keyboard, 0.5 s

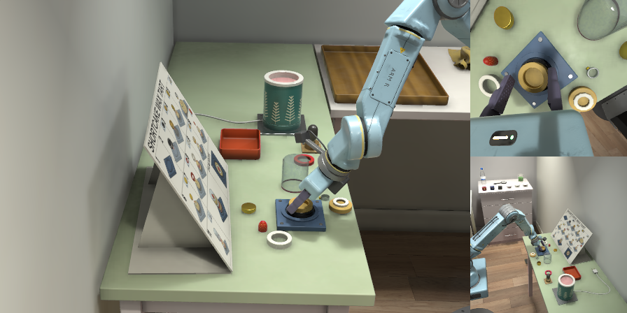R 162 738 1273, -47 84 28, 52 0 85, 59. Camera 782, 1 46 89, 100 -1 0

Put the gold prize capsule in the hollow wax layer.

> d16 r20 w29 i1 q2 j1
